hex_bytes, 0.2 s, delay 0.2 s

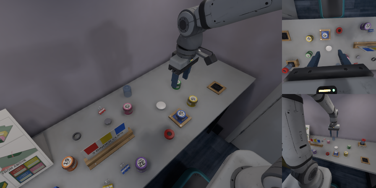R 142 391 409, 1 100 0, -74 1 -67, 60. Camera 666, -2 75 66, 100 3 0

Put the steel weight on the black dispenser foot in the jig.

69C9BA8DF80080080073E
